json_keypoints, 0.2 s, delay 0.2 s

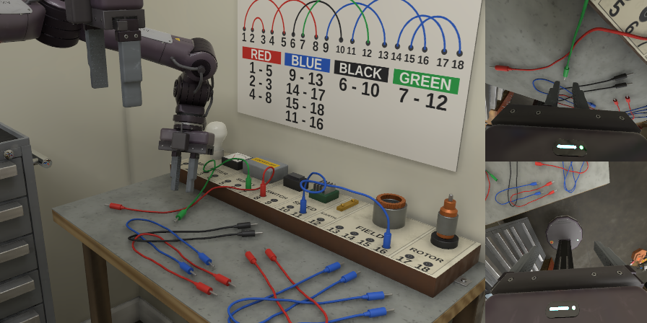R 304 -52 379, 0 0 -100, 0 -100 0, 110. L 547 295 72, -26 -24 -94, 65 -76 1, 25. Base. Camera 106 -675 512, 49 80 -34, 85 -52 0
{"right": {"points": [304.4, -52.1, 498.8, 304.3, 12.8, 378.7, 304.2, -117.2, 378.9]}, "left": {"points": [578.6, 322.9, 184.4, 562.0, 277.6, 72.3, 533.0, 311.5, 71.8]}, "base": [0.0, 0.0, 0.000]}

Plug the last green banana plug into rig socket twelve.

{"right": {"points": [303.6, -51.9, 499.0, 303.4, 13.0, 379.0, 303.3, -117.0, 379.1]}, "left": {"points": [581.1, 325.1, 165.8, 561.1, 278.6, 54.7, 531.8, 312.2, 54.8]}, "base": [-0.1, 0.0, 0.000]}
